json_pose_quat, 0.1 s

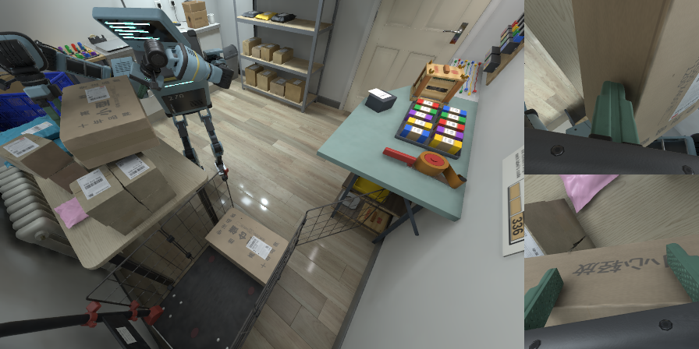R 509 -444 1097, 19 -3 -98, -97 -19 -18, 104. L 444 -169 1101, -26 -61 -75, -1 -77 64, 0. Base. Camera 1368 17 1490, -59 24 -77, 39 92 -2
{"right": {"position": [0.509, -0.444, 1.097], "rotation": [0.051, -0.766, 0.636, -0.083], "gripper": 0.104}, "left": {"position": [0.444, -0.169, 1.101], "rotation": [0.336, 0.933, -0.050, -0.122], "gripper": 0.000}, "base": [0.000, 0.000, 0.000]}

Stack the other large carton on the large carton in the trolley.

{"right": {"position": [0.508, -0.431, 1.104], "rotation": [0.051, -0.764, 0.637, -0.087]}, "left": {"position": [0.442, -0.179, 1.108], "rotation": [0.359, 0.924, -0.054, -0.116]}, "base": [0.004, 0.001, 0.004]}
